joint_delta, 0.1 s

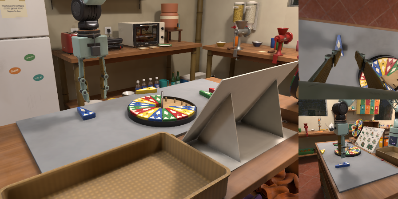R joints -13 58 77 -1 45 15, 940 203 100, -1 -1 -100, -2 -100 1, 62. Torso joints 249. Base. Camera 6 592 431, 76 -55 -34, -59 -81 -1

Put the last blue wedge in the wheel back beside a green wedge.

R481515471509506478500 B500500500
